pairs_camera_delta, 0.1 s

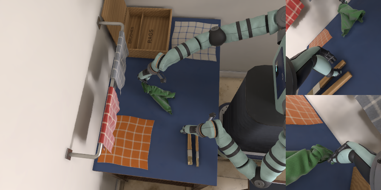R 12 -73 1435, 9 38 92, -99 8 6, 0, tips 9 41 104, 17 33 101, 1 48 108. L 237 186 1351, 10 31 94, 99 7 -13, 29, tips 13 -19 105, 17 -60 106, 4 -60 105. Base. Camera 1364, -9 -38 -92

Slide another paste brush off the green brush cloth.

R: position x=+0 y=+0 z=+0 thumb thumb_x=+8 thumb_y=+29 thumb_z=-16 index index_x=-2 index_y=-11 index_z=-7 middle middle_x=+3 middle_y=-17 middle_z=-10 | L: position x=-2 y=-7 z=-11 rotation rx=+0.9 ry=-0.2 rz=-1.1 grip=+1 thumb thumb_x=+0 thumb_y=+0 thumb_z=+0 index index_x=+0 index_y=+0 index_z=+0 middle middle_x=+0 middle_y=+0 middle_z=+0 | base forward=+0 left=+0 turn_left=+0.0
